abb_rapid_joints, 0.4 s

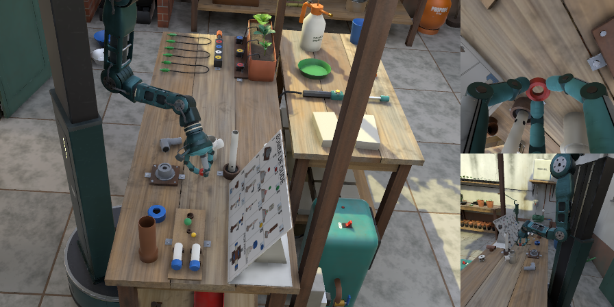R joints 55 -16 109 -29 -53 -126, 225 -269 73, 16 -15 -98, 11 98 -13, 26, tips 0 -20 151, 19 11 151, -19 11 151. Torso joints 792. Base. Camera -384 -1398 1253, 41 64 -65, 87 -48 7
MoveAbsJ [54.6,-16.1,109.5,-29.5,-53.4,-126.0], vmax, fine, tool0;
g_MoveTo 25.8;
Set_thumb [0.0,-20.0,151.3];
Set_index [18.9,10.9,151.4];
Set_middle [-18.8,10.9,151.5];
Set_torso [792.1];
Set_base [0.0,0.0,0.0];

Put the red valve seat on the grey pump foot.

MoveAbsJ [51.9,-23.6,121.0,-40.3,-82.7,-95.7], vmax, fine, tool0;
g_MoveTo 11.2;
Set_thumb [0.0,-6.4,145.0];
Set_index [-0.1,0.5,141.0];
Set_middle [0.0,0.2,141.3];
